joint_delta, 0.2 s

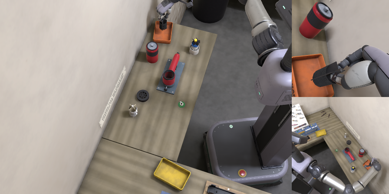R joints 131 94 51 81 -70 -60 -37, 454 -482 108, 2 3 -100, 94 34 3, 0, tips 13 33 104, 14 49 104, 6 38 53, -9 36 46. Torso joints 712. Camera 627 664 1480, -3 -47 -88, -99 11 -3

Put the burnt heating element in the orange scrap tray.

R500500500502499500502501t502504499i501496499r500500500
